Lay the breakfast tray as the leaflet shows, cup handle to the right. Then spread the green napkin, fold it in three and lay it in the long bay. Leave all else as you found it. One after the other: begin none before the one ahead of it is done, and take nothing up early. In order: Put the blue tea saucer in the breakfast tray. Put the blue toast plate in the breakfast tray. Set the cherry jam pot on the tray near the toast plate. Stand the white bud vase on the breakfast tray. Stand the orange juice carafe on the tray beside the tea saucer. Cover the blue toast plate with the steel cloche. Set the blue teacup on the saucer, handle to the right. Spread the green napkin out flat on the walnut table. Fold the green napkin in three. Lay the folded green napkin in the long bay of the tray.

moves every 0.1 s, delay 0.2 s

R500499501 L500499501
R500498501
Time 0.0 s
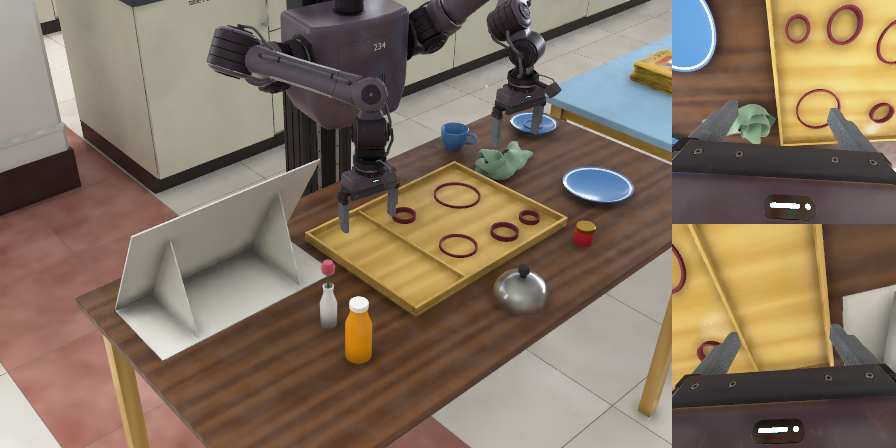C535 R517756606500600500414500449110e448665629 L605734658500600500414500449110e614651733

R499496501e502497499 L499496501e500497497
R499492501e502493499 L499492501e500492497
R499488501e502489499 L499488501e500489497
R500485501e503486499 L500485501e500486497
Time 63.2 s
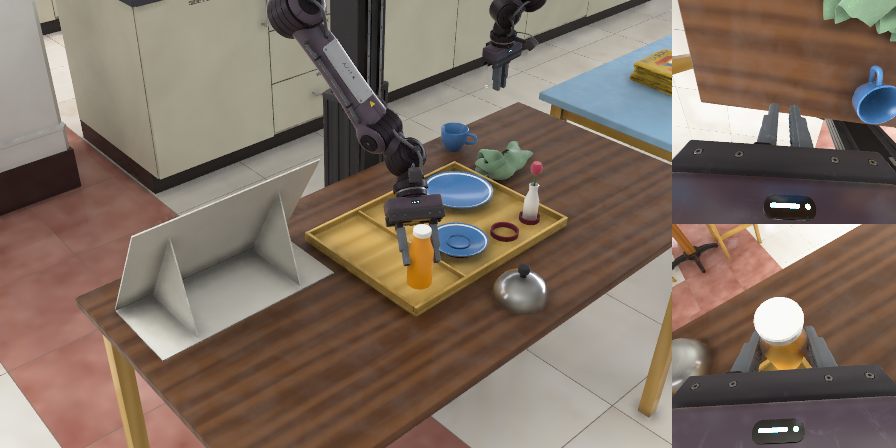C535 R544748562513566426402500482049e482643622 L614744751504600507424508436012e624660820

R535498541500490499500
R535499541500490499500
R535499542499490500500e511516503
R534499542499490500500
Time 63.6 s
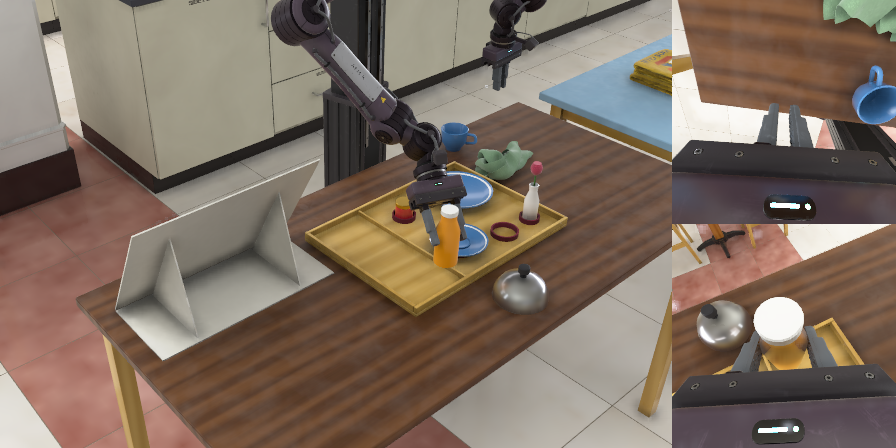C535 R560748579525567430406500467049e484649624 L614744751504600507424508436012e624660820

R535498541500490499500
R534499541500490500500
R534501542500490500500
R533505541500490500500e520521507
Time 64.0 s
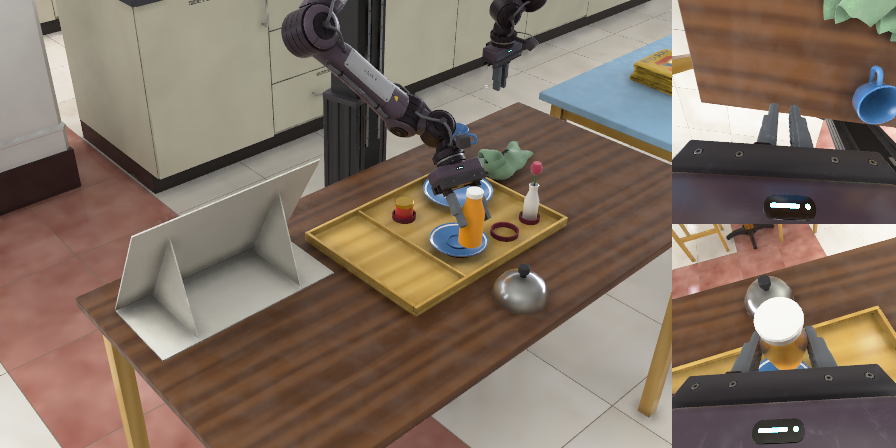C535 R576748596535566434412500453049e490657626 L614744751504600507424508436012e624660820

R531509538500491499500e522520508
R528511535500491499500
R520510527500493500500
R513507517500496500500
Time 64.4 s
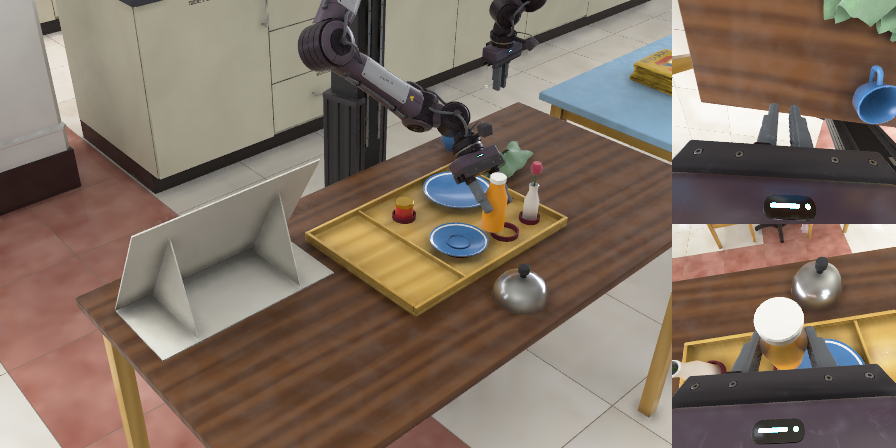C535 R591751613544566440419500441049e498666629 L614744752504600507424508436012e624660820

R506503508
R500500503500499500500
hold
hold
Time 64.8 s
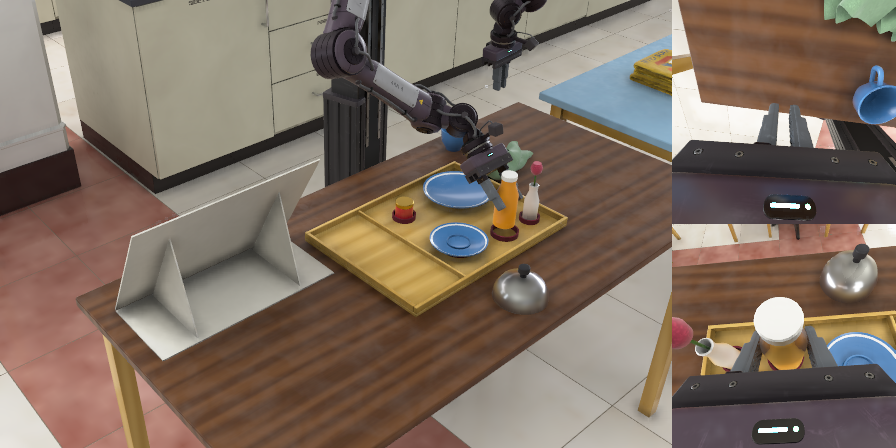C535 R597754619548566442423500436049e501669631 L614744752504600507424508436012e624660820

hold
hold
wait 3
R499500500
R500502500
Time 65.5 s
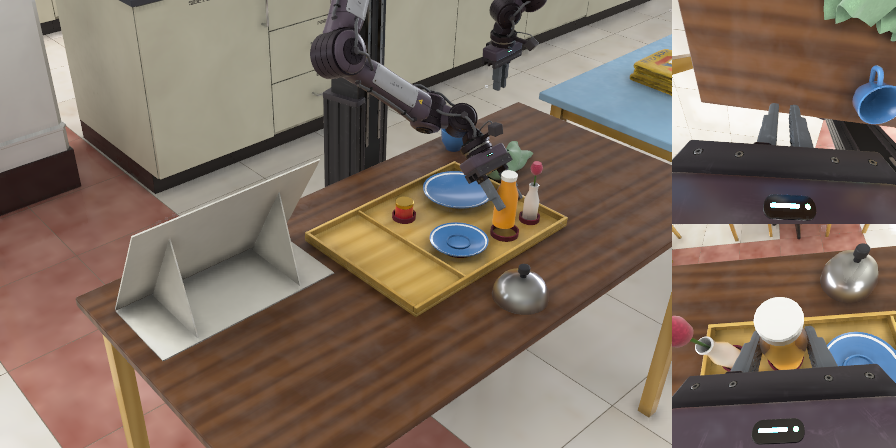C535 R597754619548566442423500436049e501669631 L614744752504600507424508436012e624660820

R502505500
R502506500
R501507500
R500508501
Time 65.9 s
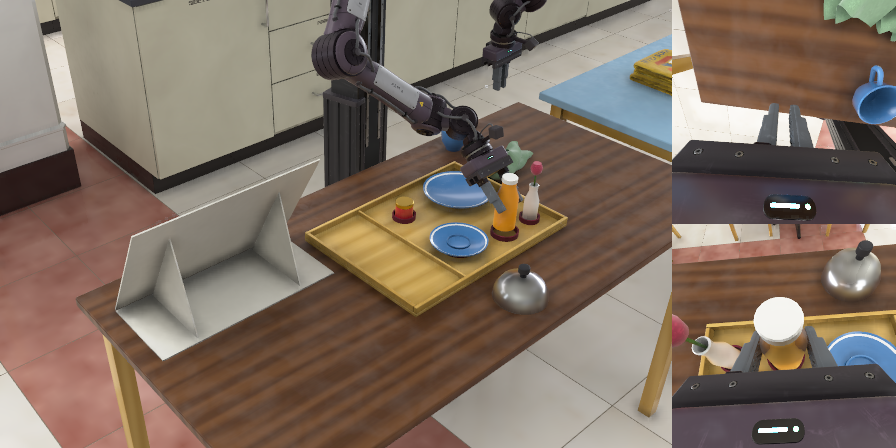C535 R597756618548566442423500436049e502670632 L614744752504600507424508436012e624660820

R499508501
R499506500
R499504500
R500502501
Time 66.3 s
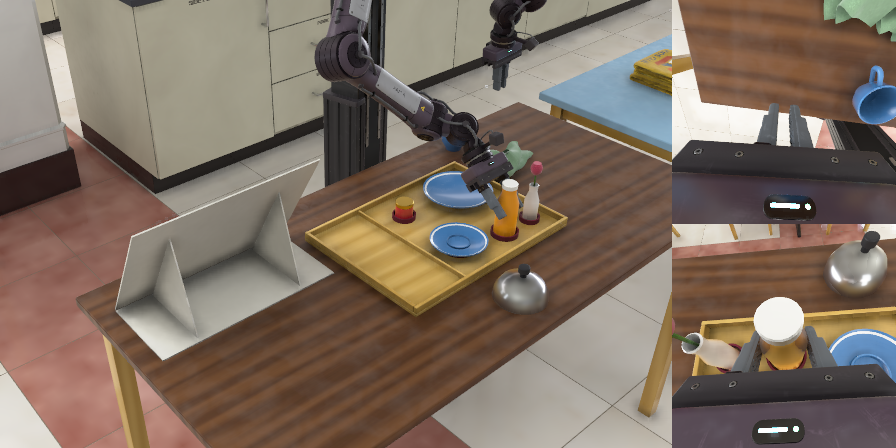C535 R598760618548566442423500436049e503672633 L614744752504600507424508436012e624660820

hold
R499500500
R499500500
hold
R499500500500500500521
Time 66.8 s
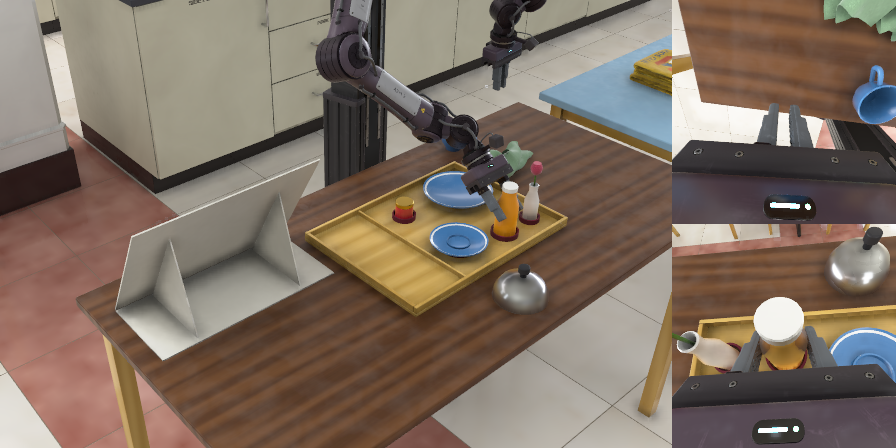C535 R598761619548566442423500436049e504672634 L614744752504600507424508436012e624660820

hold
hold
hold
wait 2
R499499501
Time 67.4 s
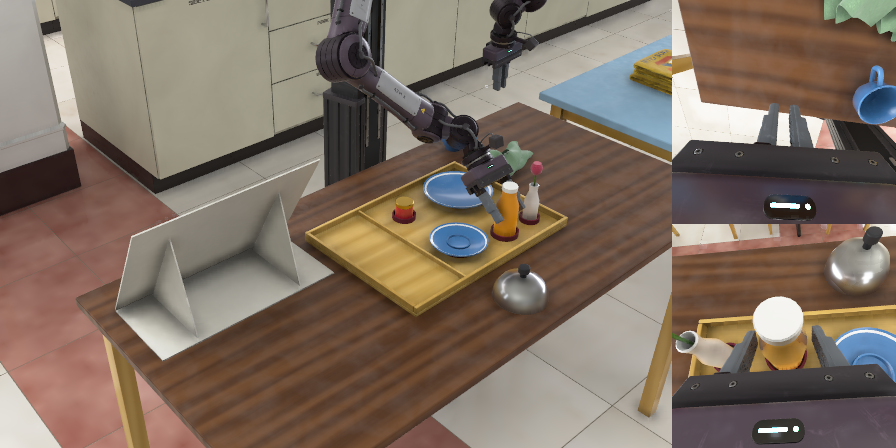C535 R598761618548566442423500436070e504672634 L614744752504600507424508436012e624660820

R497496503
R494492506
R489484511
R485477516e491491492
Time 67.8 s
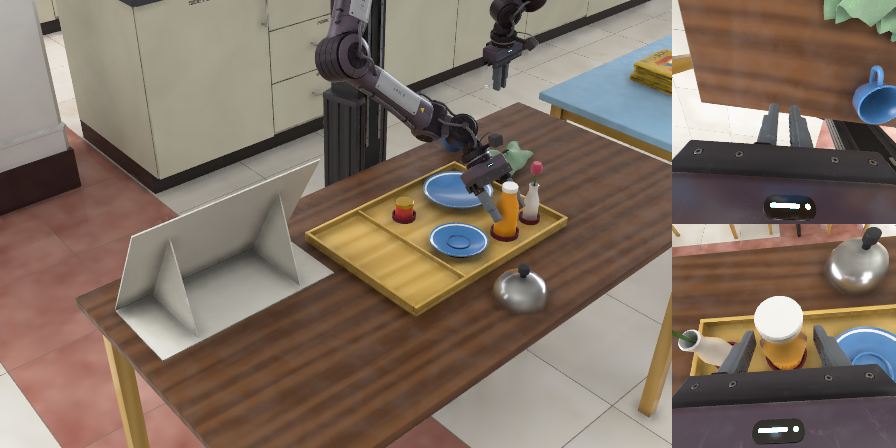C535 R597760620548566442423500436070e503671633 L614744752504600507424508436012e624660820

R482470518
R483465515500500501482
R487468502502499503500
R493474486504498504500
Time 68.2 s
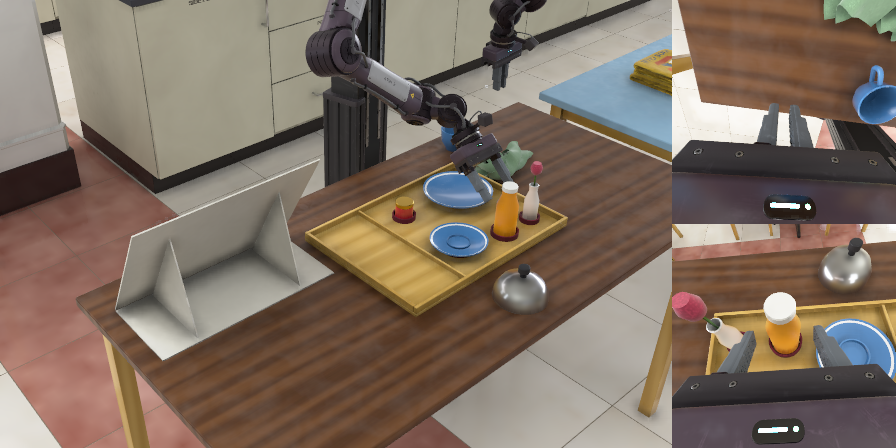C535 R590747627547567443423500436070e497666630 L614744752504600507424508436012e624660820

R499481473506498505500
R502487467507497506500
R503491462507497507500
R502495459507497508500
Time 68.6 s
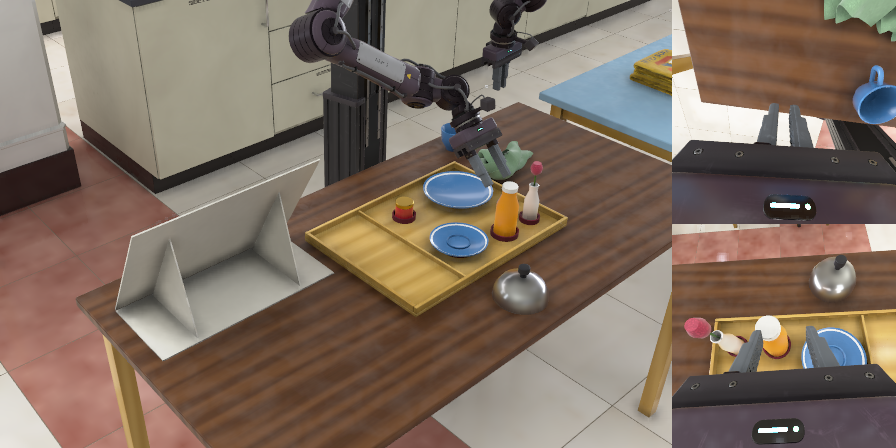C535 R589739617544574450426499433052e489654623 L614744752504600507424508436012e624660820

R502497456507496508500e507489491
R503500453508496509500
R503503452509497509500
R503509454510497509500
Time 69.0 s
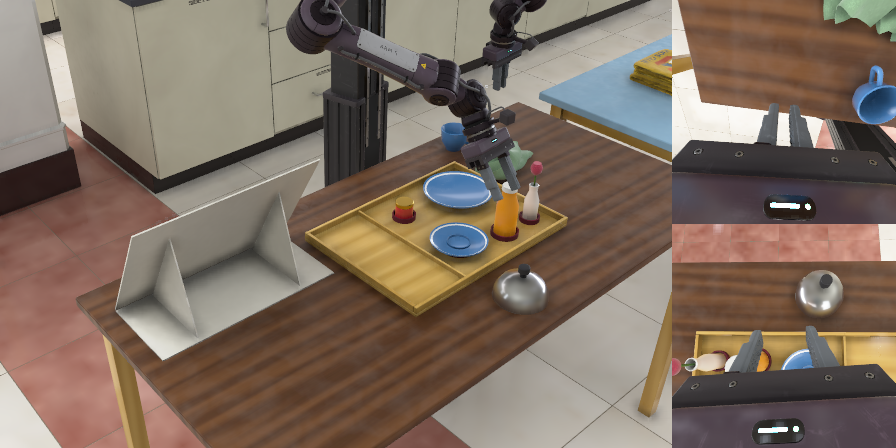C535 R590737597537584460429498429052e491649620 L614744752504600507424508436012e624660820

R502513455509496509500
R502517458508496509500
R502518465507497508500
R502514475505498506500
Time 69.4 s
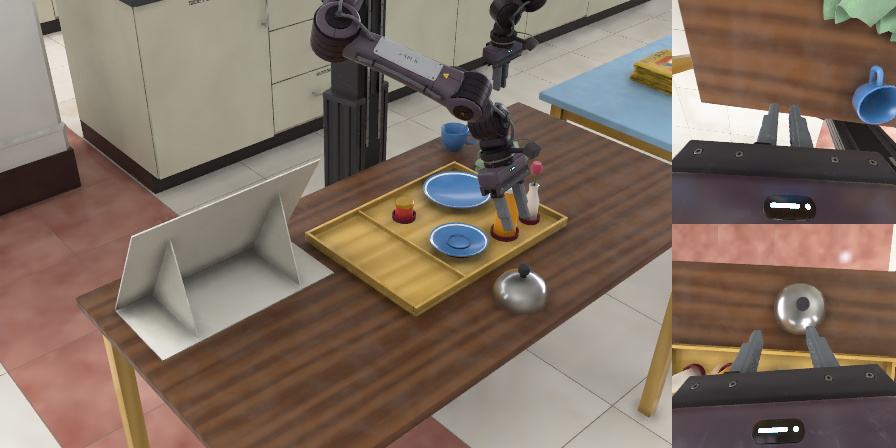C535 R591743576528593475433500426052e504654618 L614744751504600507424508436012e624660820

R500508485503498504500
R499502493
hold
hold
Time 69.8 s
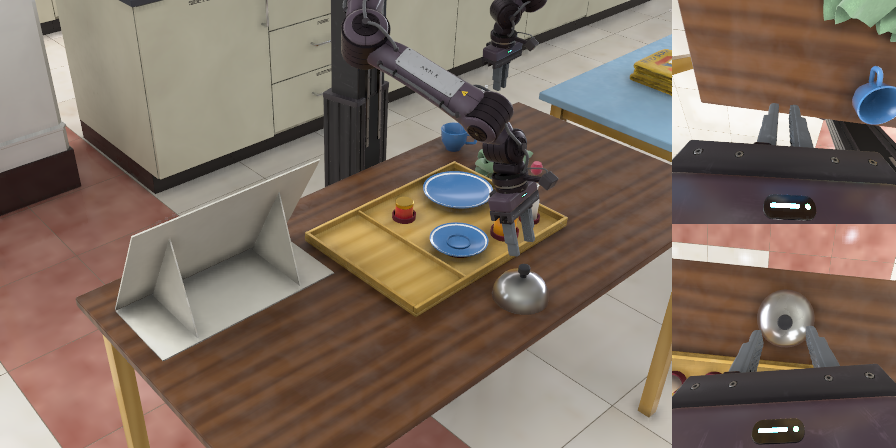C535 R592748568523596481435500424052e514655617 L614744751504600507424508436012e624660820

hold
R500505500
R501511500
R503517499
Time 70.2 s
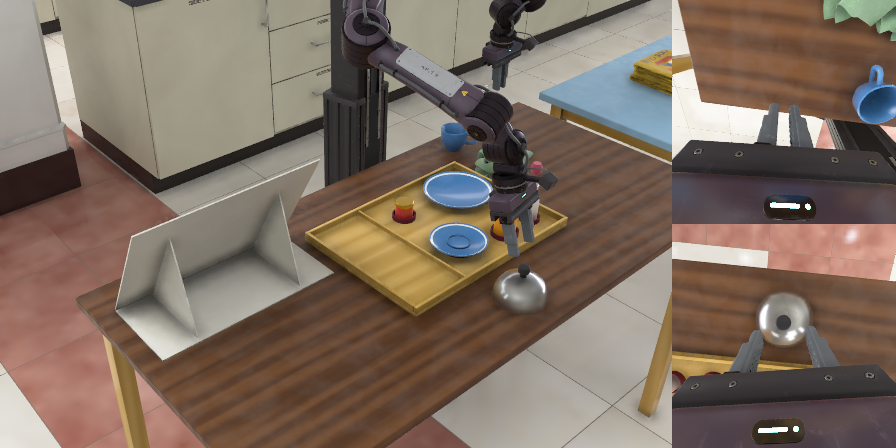C535 R591749568522596481435500424052e515656617 L614744752504600507424508436012e624660820

R504522498
R504522498
R503518498499501500500
R502513499
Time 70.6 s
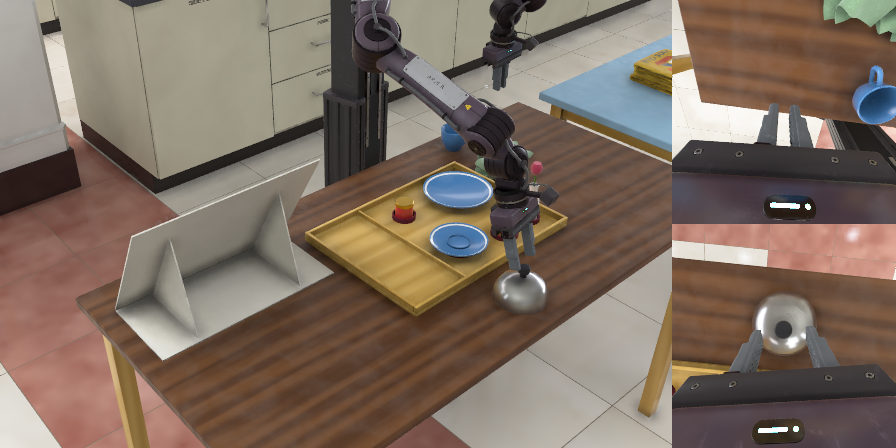C535 R593758567522596481435500424052e521659619 L614744751504600507424508436012e624660820

R501508500
R500503500
hold
hold
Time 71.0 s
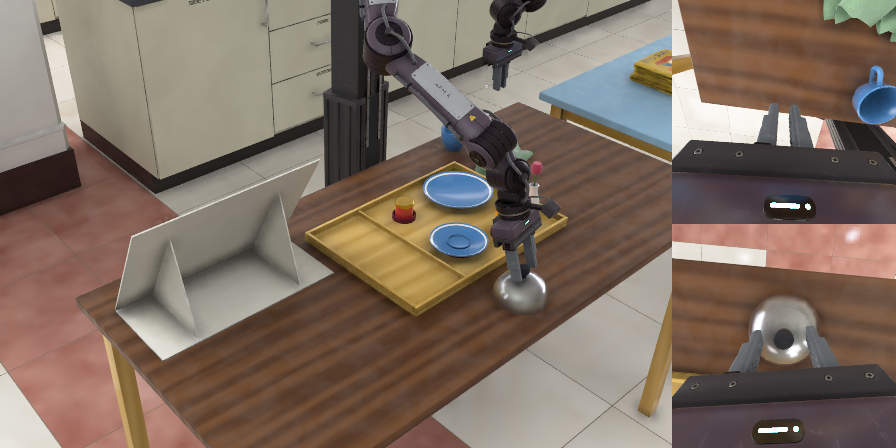C535 R594762566522596480435500424052e525661621 L614744751504600507424508436012e624660820

R499498501500500500460
R499499501500500500460
R500499501500500500460
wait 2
R499499501500500500463
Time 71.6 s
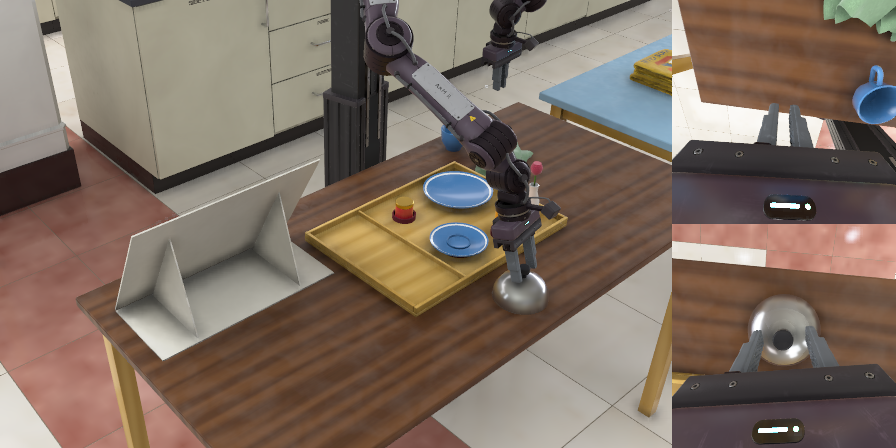C535 R594762566522596480435500424036e525661621 L614744752504600507424508436012e624660820

hold
hold
R499498501
R499495501
R498490502
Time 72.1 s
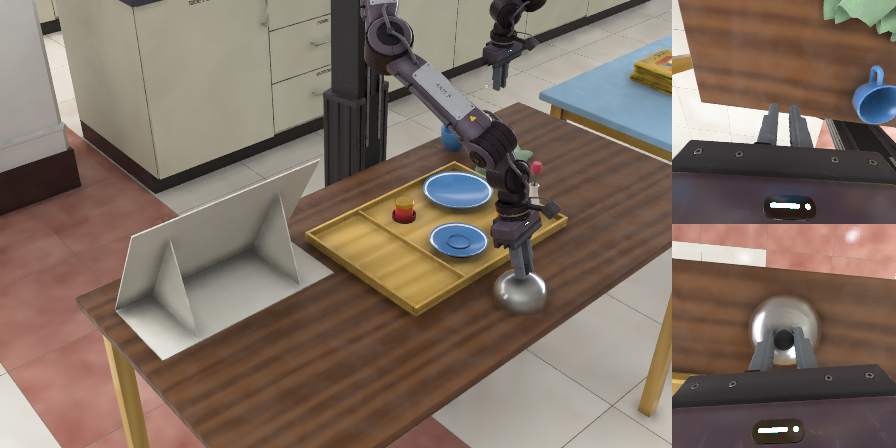C535 R594762566522596481435500424022e525661621 L614744751504600507424508436012e624660820

R493484507
R486479512500499499500
R477477521500498499500
R469477528500498500500e455483494
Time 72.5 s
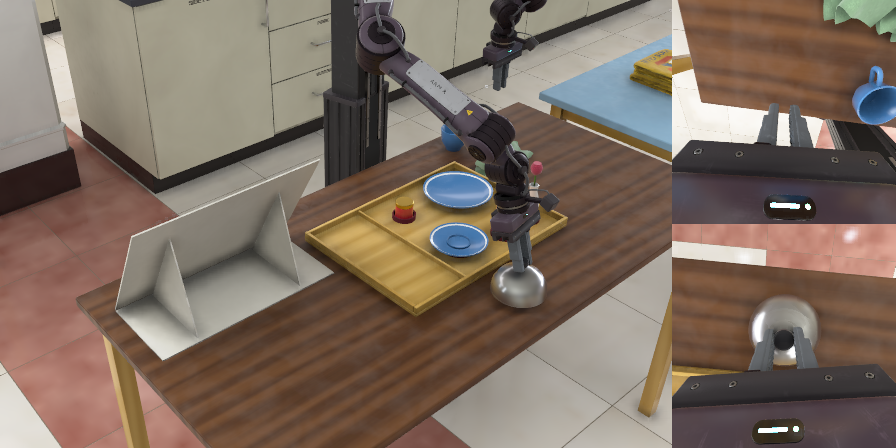C535 R591756569522595480435500424022e517659619 L614744751504600507424508436012e624660820

R465478532500498500500e455478495
R465479534500497500500e458475497
R470483538501497500500
R475488542501498500500
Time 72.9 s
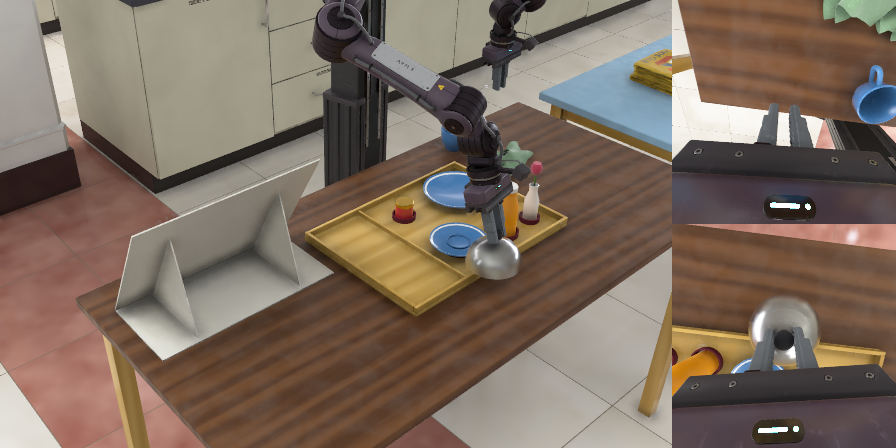C535 R577747582523595481438499422022e496649618 L614744752504600507424508436012e624660820

R480494547500498500500
R485497550500497500500
R487499553
R488499553500498500500
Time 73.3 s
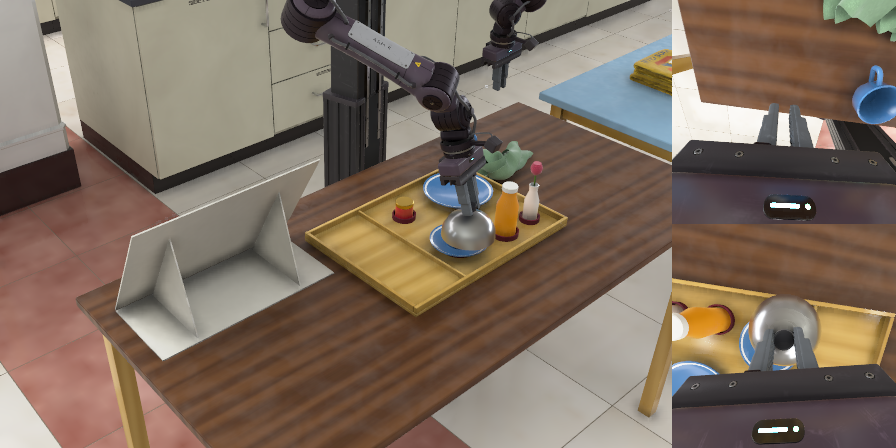C535 R569744602524595482441499419022e485641619 L614744751504600507424508436012e624660820

R488500553500497500500
R489500552500497500500
R494501552500498500500
R500504551501498500500
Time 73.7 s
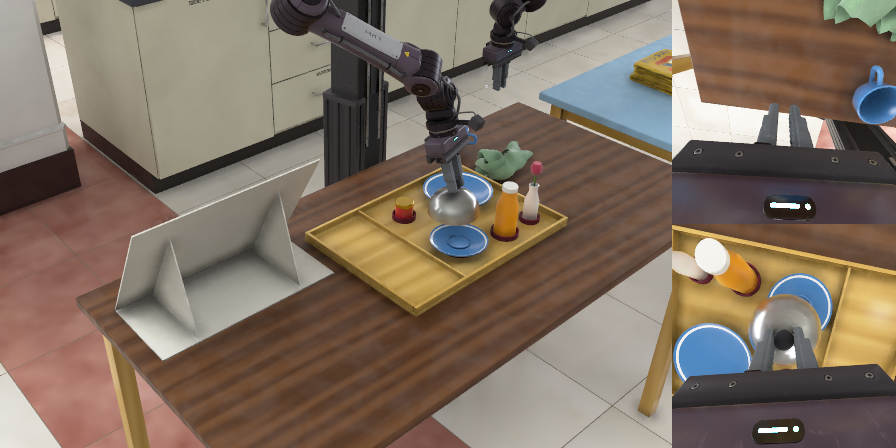C535 R565744625524595483444499417022e482639620 L614744752504600507424508436012e624660820

R508507551501497500500
R515509549500497500500e512534511
R518509547500498500500e516536513
R517508543500498499500
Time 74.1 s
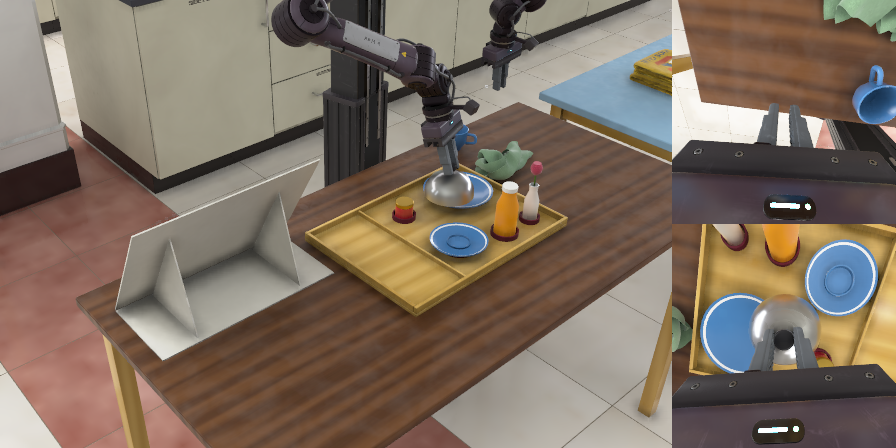C535 R569747647525596484447500415022e485651624 L614744752504600507424508436012e624660820

R512506533500498499500
R507504521
R503502510
R500500503500500500500
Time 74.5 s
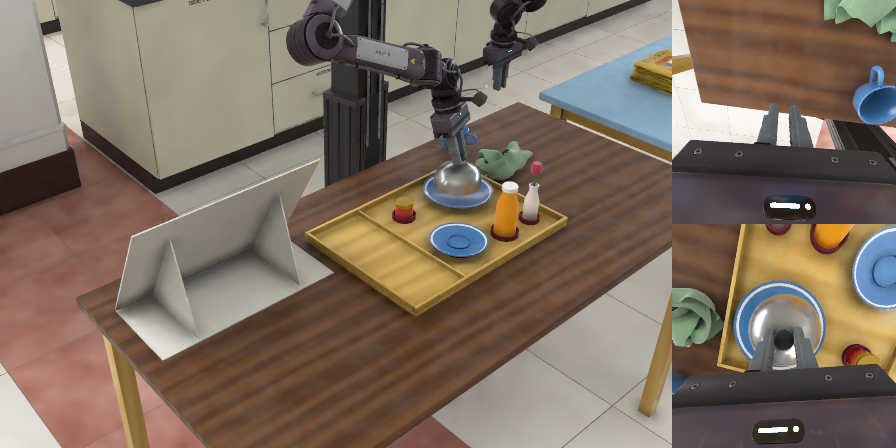C535 R575750661526595485449500414022e490662629 L614744752504600507424508436012e624660820

hold
hold
R500501501
R500503501
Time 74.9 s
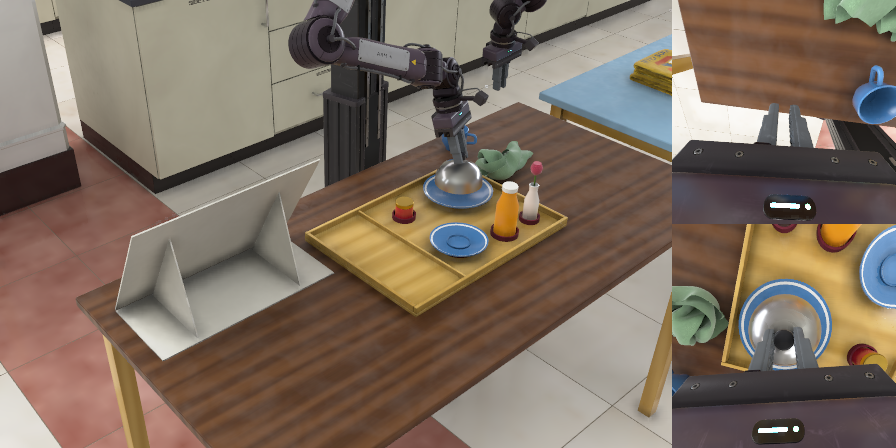C535 R575750662525595485449500414022e490662630 L614744752504600507424508436012e624660820

R499506500
R499508500
R499508500
R499508500
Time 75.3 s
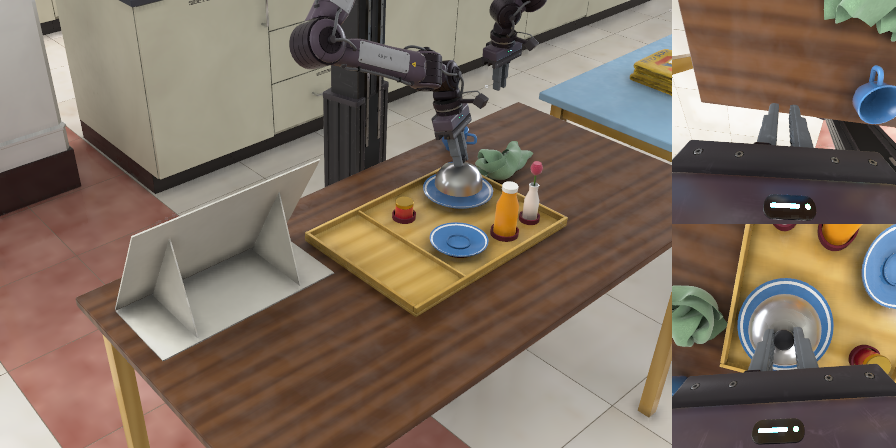C535 R576753662525595485449500414022e491663630 L614744752504600507424508436012e624660820

R500508501
R499507501
R499505501
R499503500
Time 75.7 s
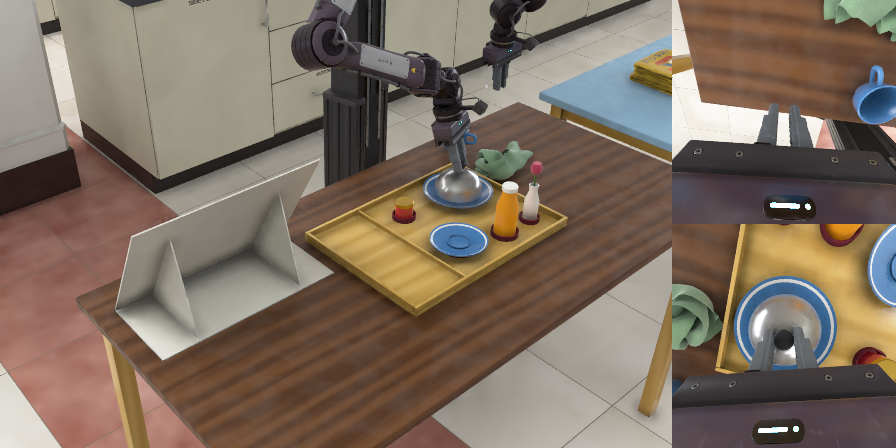C535 R576756662525595485449500414022e492664630 L614744752504600507424508436012e624660820

R499501500
hold
hold
R499500501500500500522
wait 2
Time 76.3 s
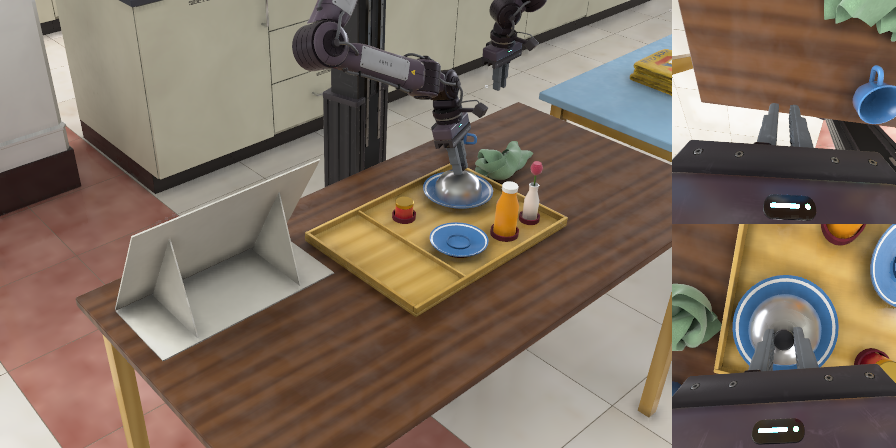C535 R576757662525596485449500414022e492664630 L614744752504600507424508436012e624660820

R499500500
hold
hold
R498497501
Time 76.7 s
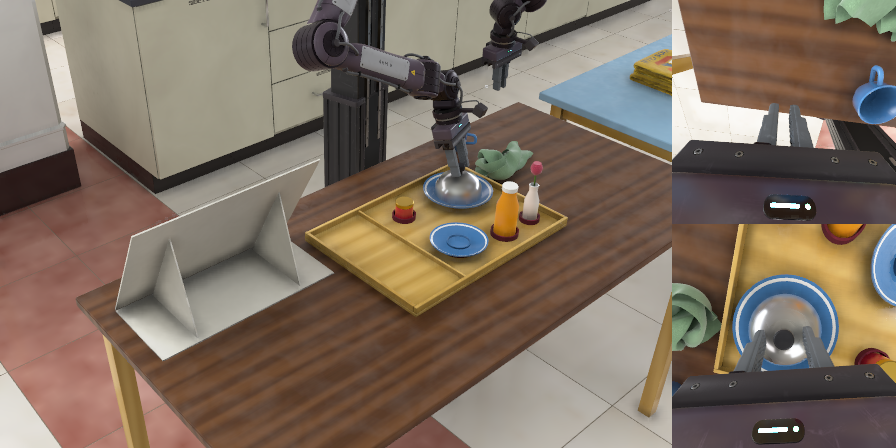C535 R576757662525596485449500414044e492664630 L614744752504600507424508436012e624660820

R497493501
R496486502
R494476503
R494470508500498500500
R494471515500495499500e496492495
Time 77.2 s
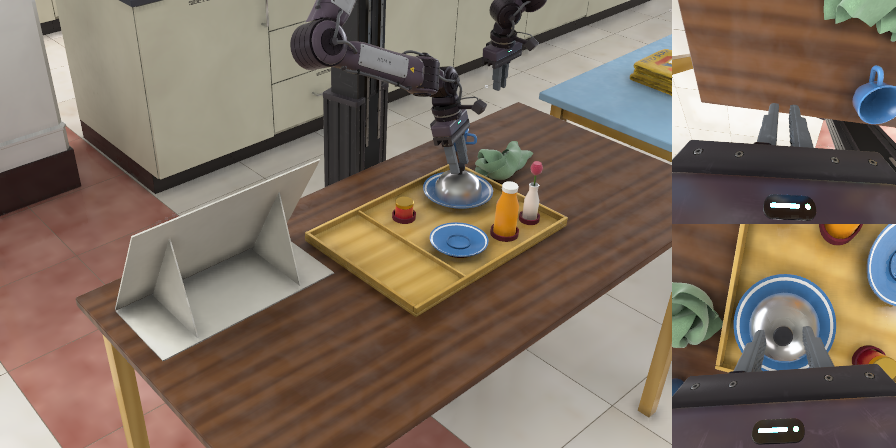C535 R575753663525596485449500414044e490662630 L614744752504600507424508436012e624660820

R497480526500491498540e504495493
R499493537500487497540
R500503546500484495540
R500508550499482495540
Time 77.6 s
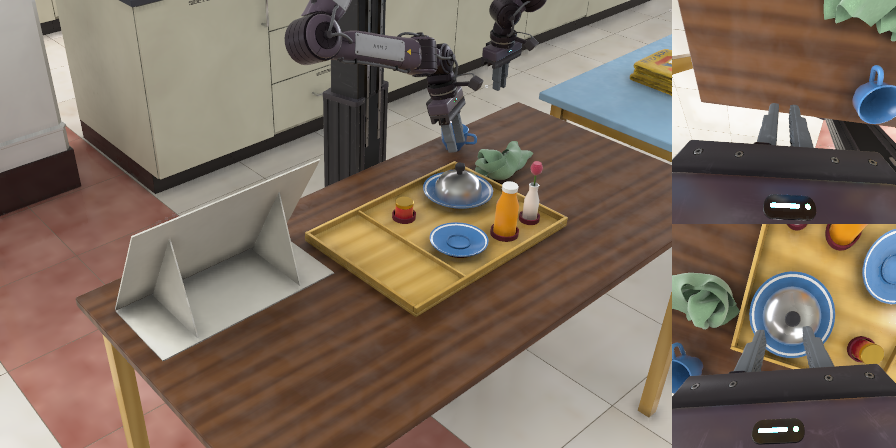C535 R573743671529595488458501409044e491660627 L614744752504600507424508436012e624660820

R499509550499481495536
R499509551500481495500
R499509551500481495500e539520511
R499509551499481495500
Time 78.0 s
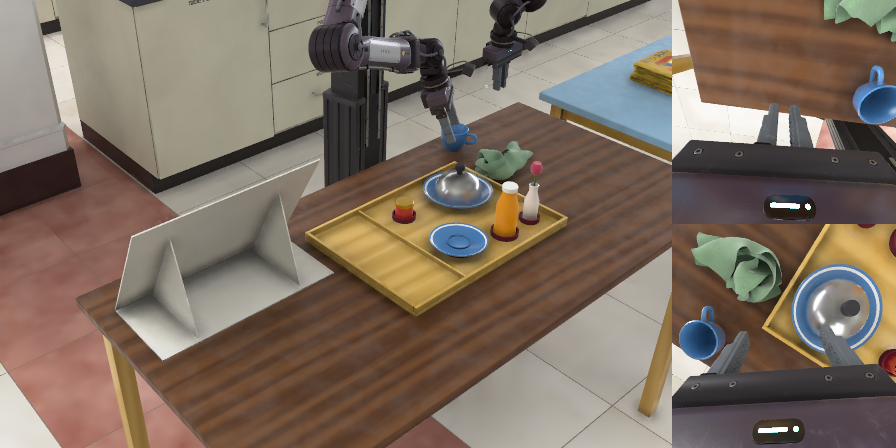C535 R574746693538593496484502401099e506667628 L614744752504600507424508436012e624660820

R499508550499482495500
R499508549500482495500
R499506541500485496500
R498504528500490498500
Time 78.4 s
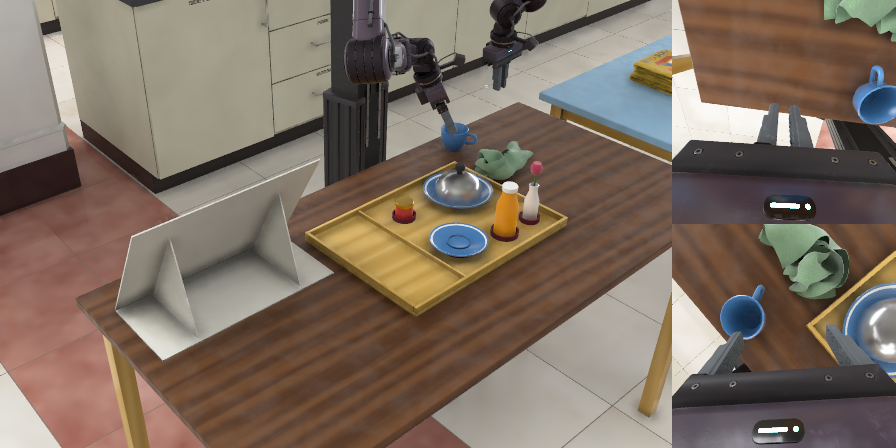C535 R575750715544589506513501401100e521676635 L614744752504600507424508436012e624660820

R498502516501494499500
hold
hold
hold
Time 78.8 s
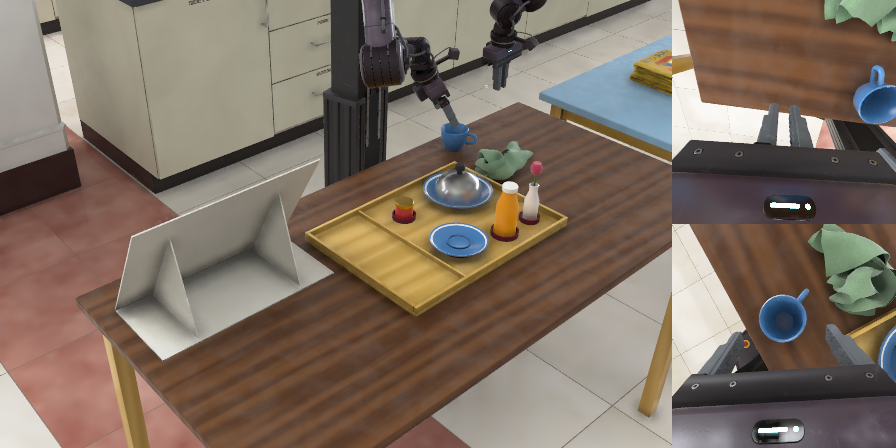C535 R576752726546588513527500404100e524678639 L614744752504600507424508436012e624660820

hold
hold
hold
R498500500
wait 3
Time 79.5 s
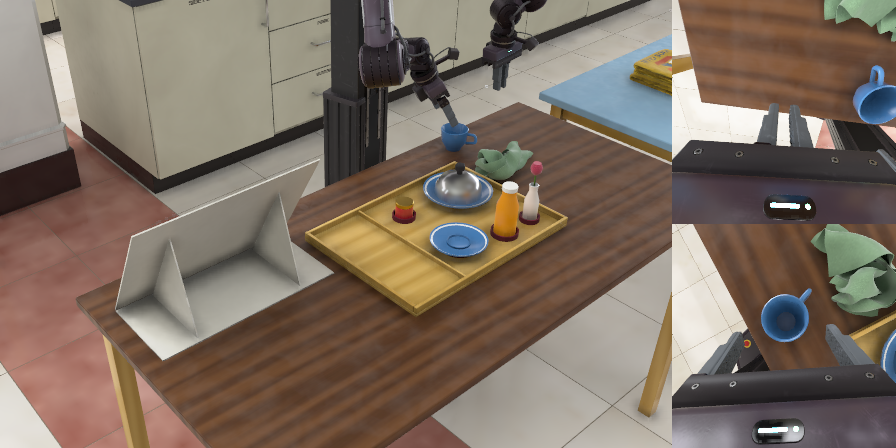C535 R575752726546588513526501404100e524678639 L614744752504600507424508436012e624660820

R501504500
R503509500500500499500
R506515501
R509520503500501499500e504505509
R509522503
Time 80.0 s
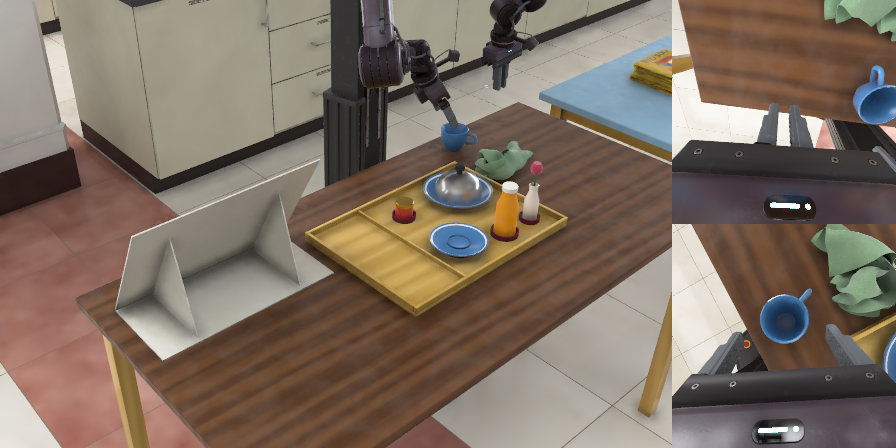C535 R576755726546588513526500404100e524679640 L614744752504600507424508436012e624660820

R509520503
R508517502
R506514501
R504510502500500500500
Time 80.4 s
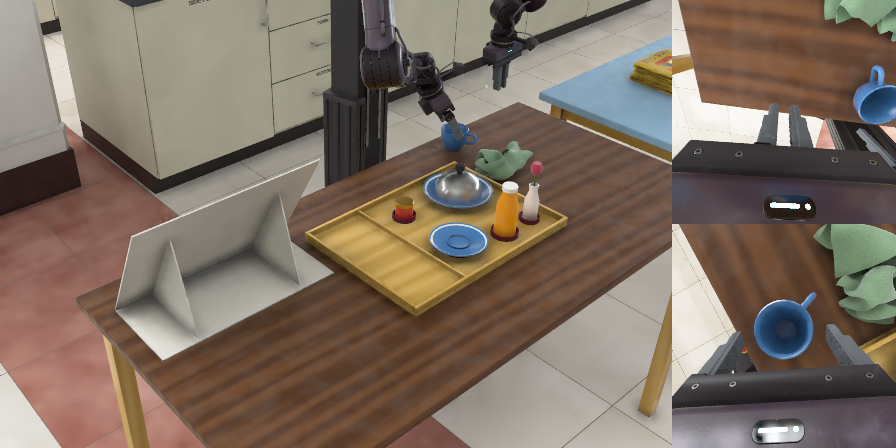C535 R581764727547588512525500403100e525682645 L614744752504600507424508436012e624660820

R502506501499500500460
R500503500500500500460
R499500500500500500460
hold
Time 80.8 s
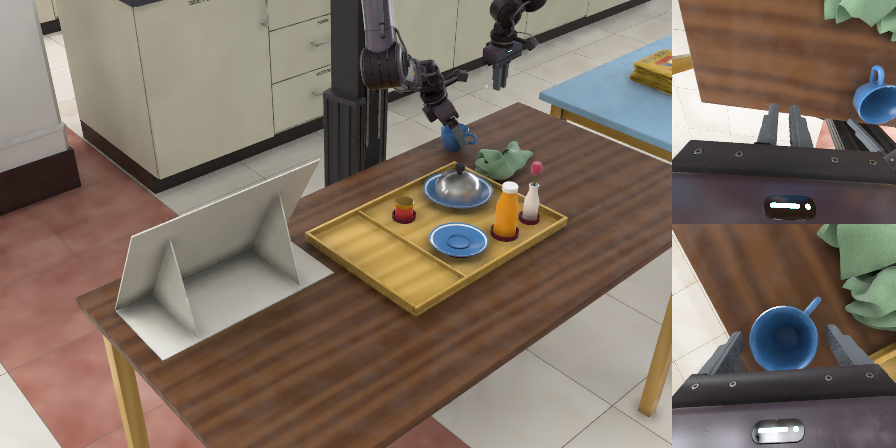C535 R583768728547588512525499403100e526683647 L614744752504600507424508436012e624660820

R499499500500500500460
R499500500500500500460
R499500500500500500490
R499500500500500499490
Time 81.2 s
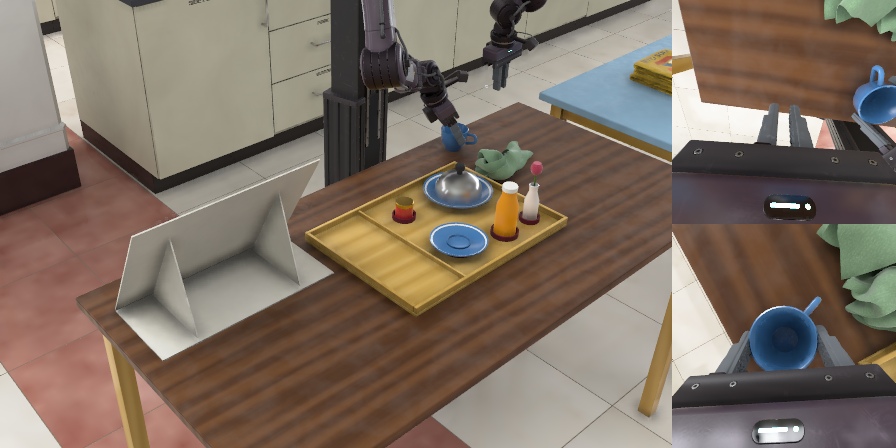C535 R583768728546588512525500403071e526683647 L614744752504600507424508436012e624660820

R499499500500500499490
R499496500
R498491498
R495484493500504500500
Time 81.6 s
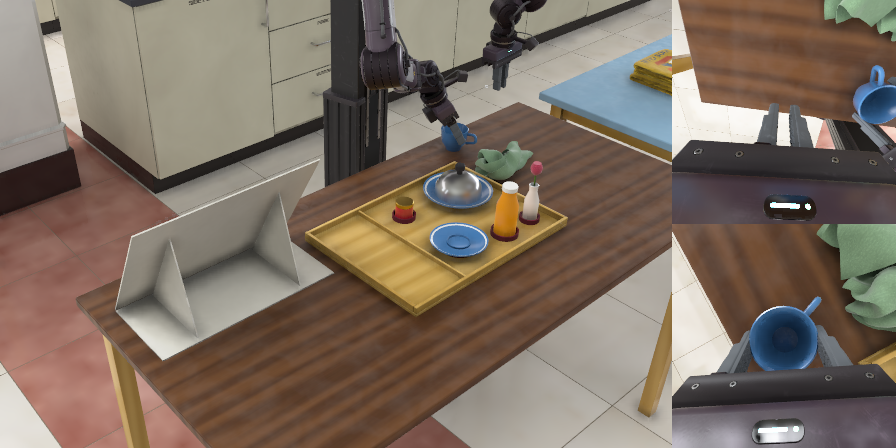C535 R583768728547588512525499403070e526683647 L614744752504600507424508436012e624660820

R490479486500508500500
R484476476500513500500e496491484
R478475467500518500500e496490483
R475474462500521499500e488492487
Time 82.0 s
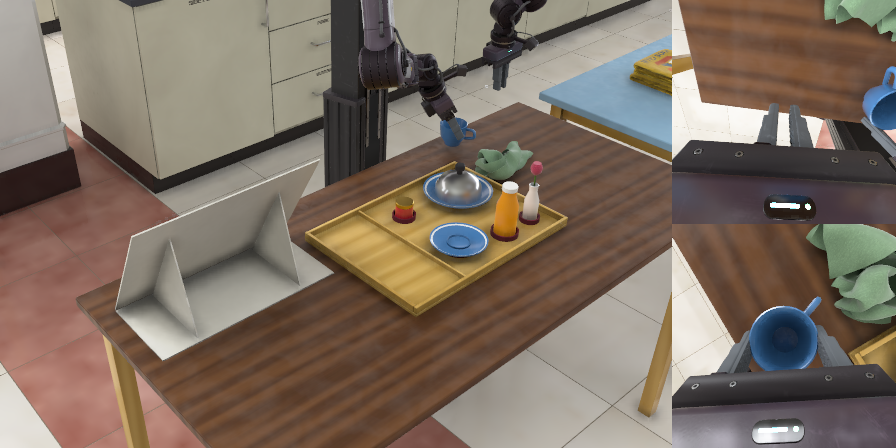C535 R580761723547588508517500402070e524680642 L614744752504600507424508436012e624660820

R473475461500522499500e474497495
R473477459500522500500e461499500
R476480457499523500500e454497502 Le503498499
R481486453499523499500e453491501
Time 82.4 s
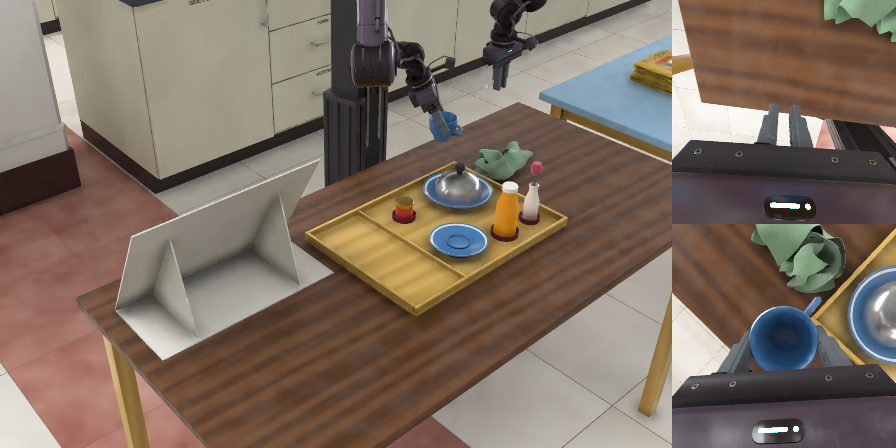C535 R569749707548588494486501401070e512677638 L614744752504600507424508436012e624660820

R487491449499523499500e455485497
R492496446499522500500e460481495
R494498445499522500500e470479491
R494499445500522499500
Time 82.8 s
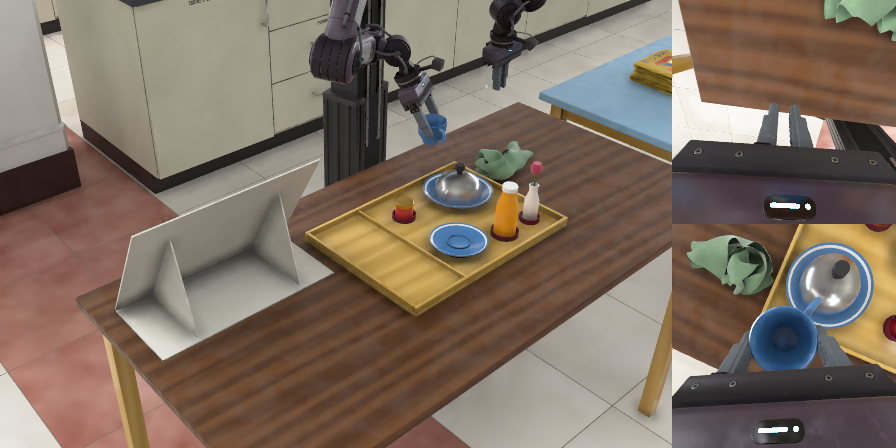C535 R562744687543588478454500411070e493671637 L614744752504600507424508436012e624659819

R494499446500522499500
R494500446500522500500
R494500447500522500500
R495500448500522500500
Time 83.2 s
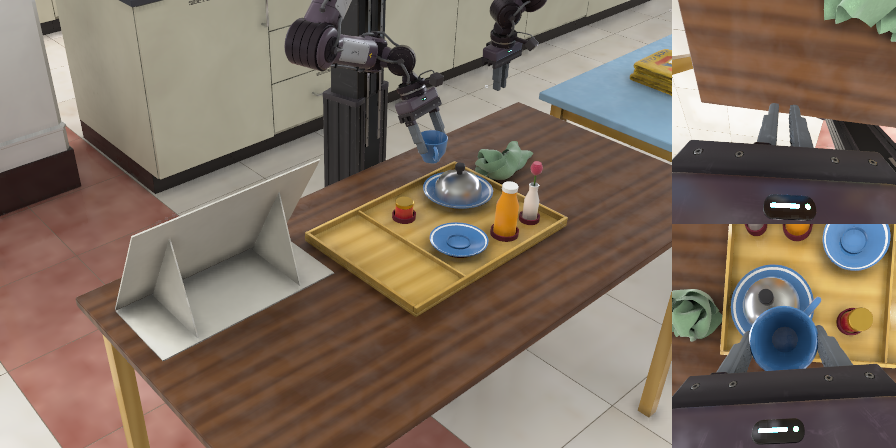C535 R559744662533588465427500432070e486660630 L614744752504600507424508436012e624659819

R498502450500522500500
R503505454500521500500
R508508458500520499500
R513511459500520499500
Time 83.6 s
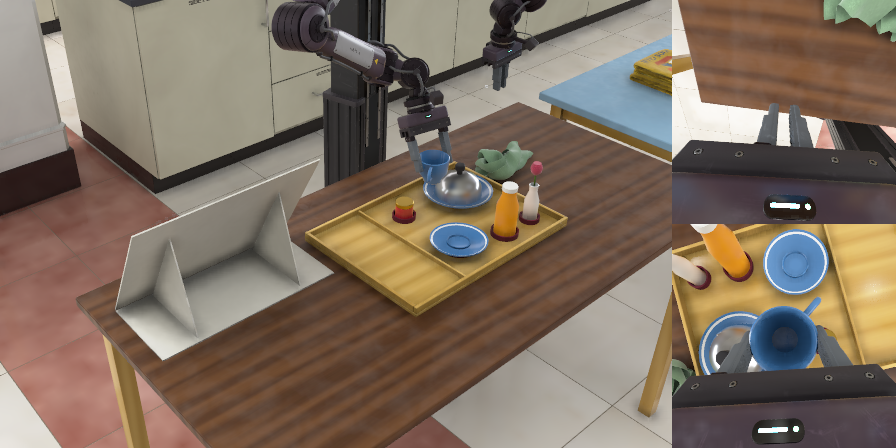C535 R557745639519587456408500460070e481651627 L614744752504600507424508436012e624659819

R517514458500521500500
R518515458500521500500e510541531
R517515460500520500500e519538526
R514511468500516500500e521529518
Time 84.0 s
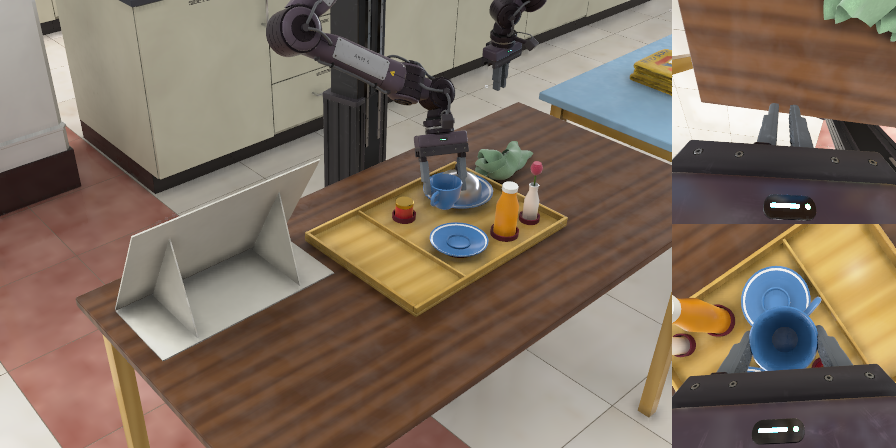C535 R563751620505588452400500490070e481664639 L614744752504600507424508436012e624659819

R510507480500511499500
R506502490500506499500
R501500497
hold
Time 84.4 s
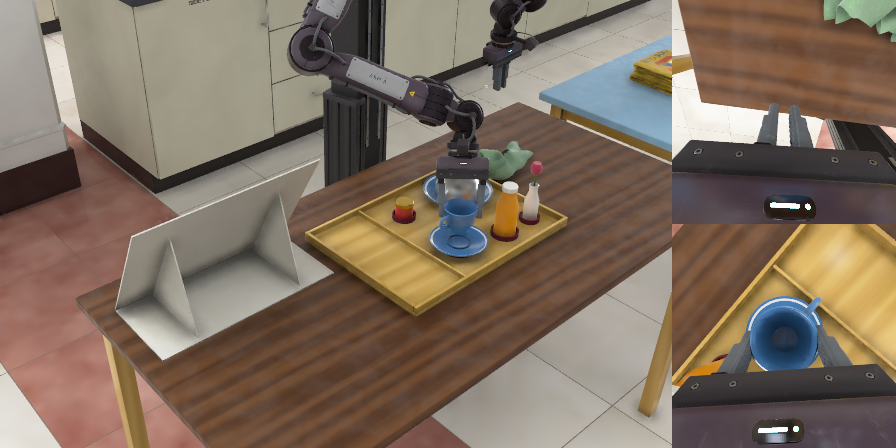C535 R568756608495588452401501512070e488673644 L614744751504600507424508436012e624659819

hold
hold
hold
hold
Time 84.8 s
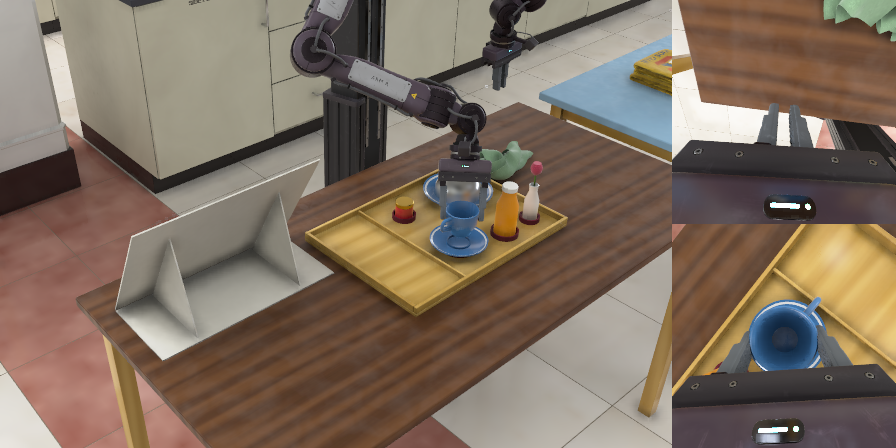C535 R568756608494588453401501513070e488673644 L614744752504600507424508436012e624659819

R501498501
hold
hold
R499501500
R499503500
